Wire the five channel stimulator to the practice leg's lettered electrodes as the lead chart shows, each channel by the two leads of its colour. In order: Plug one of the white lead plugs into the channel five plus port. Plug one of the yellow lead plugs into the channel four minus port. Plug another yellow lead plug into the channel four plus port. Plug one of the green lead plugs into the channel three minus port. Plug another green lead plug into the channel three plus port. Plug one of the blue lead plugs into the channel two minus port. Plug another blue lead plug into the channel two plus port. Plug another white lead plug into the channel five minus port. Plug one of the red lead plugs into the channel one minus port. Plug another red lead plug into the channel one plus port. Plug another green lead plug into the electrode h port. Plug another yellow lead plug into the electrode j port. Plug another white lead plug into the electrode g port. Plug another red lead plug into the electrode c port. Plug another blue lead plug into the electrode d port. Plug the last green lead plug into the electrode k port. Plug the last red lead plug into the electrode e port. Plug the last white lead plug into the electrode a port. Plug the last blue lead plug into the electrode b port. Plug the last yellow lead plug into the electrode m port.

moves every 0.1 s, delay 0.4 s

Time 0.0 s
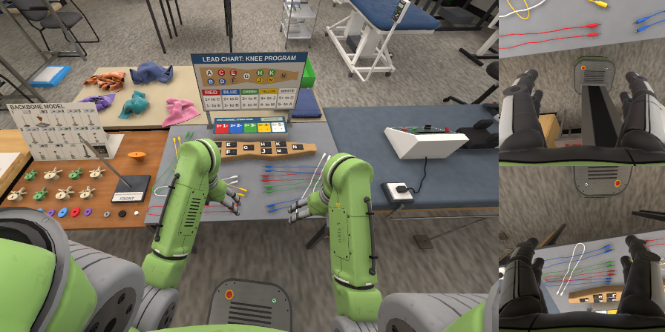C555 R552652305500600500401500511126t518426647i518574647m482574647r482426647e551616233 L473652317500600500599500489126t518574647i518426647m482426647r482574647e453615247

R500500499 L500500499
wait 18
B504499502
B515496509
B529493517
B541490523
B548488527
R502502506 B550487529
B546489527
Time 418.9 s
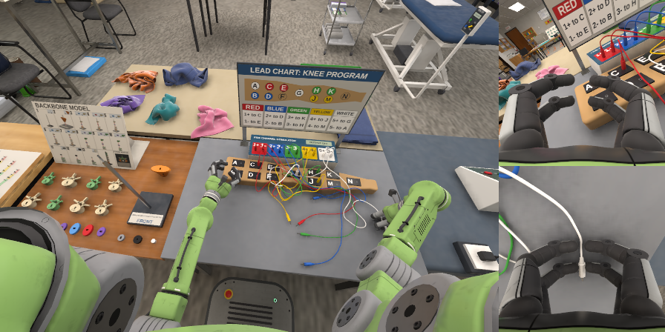C555 R634698316500600500600500502006t519488631i518511631m482512631r482488631e578629263 L480667365530519594583543465019t518517630i518482631m482482631r482518631e451638232

Rt500504500i500494500
Rt500503497i500494496m500495497r500505497
Rt500510492i500483488m500483490r500517490
Rt500517486i500475479m500475482r500525482
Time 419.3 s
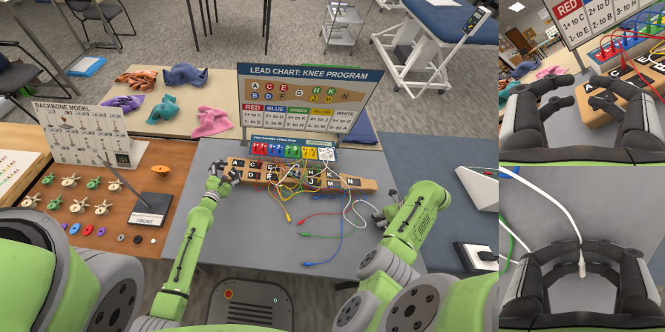C555 R634698316500600500600500502000t519492631i518507631m482512631r482487631e578629263 L480667365530519594583543465019t518517630i518482631m482482631r482518631e451638232

Rt500518486i500474477m500474480r500526480
Ri500475478m500475481r500526481
Ri500475479
hold
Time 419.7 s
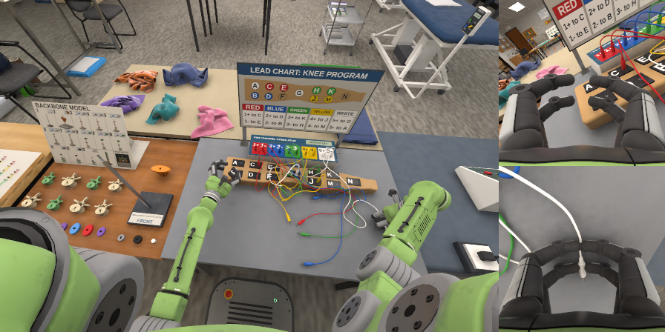C555 R634698316500600500600500502000t519493630i518504630m482510629r482489629e578629263 L480667365530519594583543465019t518517630i518482631m482482631r482518631e451638232

hold
R500497499
R500494498
R503491495
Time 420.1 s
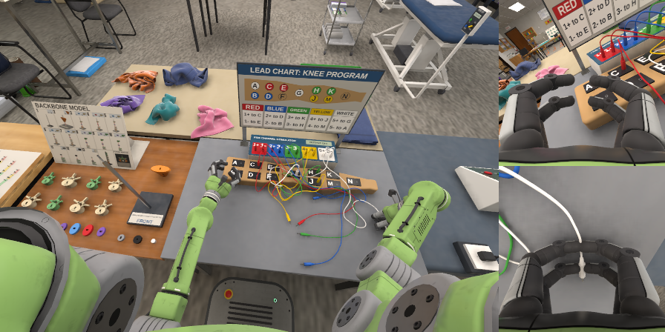C555 R634699316500600500600500502000t519494629i518503629m482510629r482490629e578629263 L480667365530519594583543465019t518517630i518482631m482482631r482518631e451638232

R506491489500499500500
R508494480500497500500
R509496473500495500500
R509498470500494500500
R509499470500493500500
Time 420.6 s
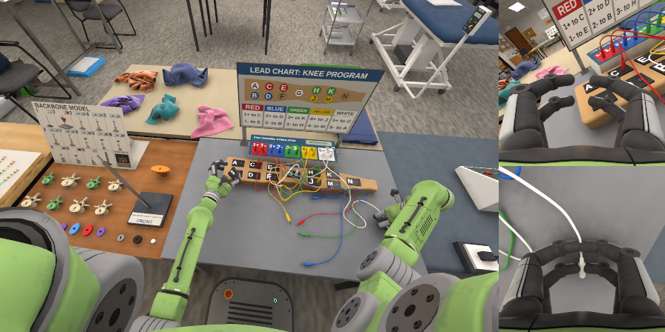C555 R635696314500600500600500503000t519494629i518503629m482510629r482490629e578629262 L480667365530519594583543465019t518517630i518482631m482482631r482518631e450638231

R509499469499493500500
R509499469499493500500
R508499470500494500500
R508499470500494500500
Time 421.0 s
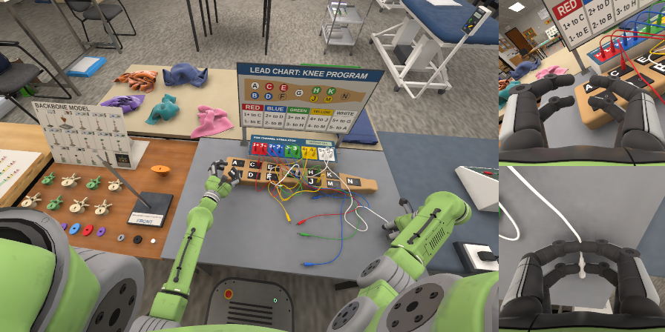C555 R639695304500600501600500510000t519494629i518503629m482510629r482490629e578629258 L480667365530519594583543465019t518517630i518482631m482482631r482518631e451638232

R509499469500493499500
R509498469500493499500
R508498469499494500500
R508499471499494500500
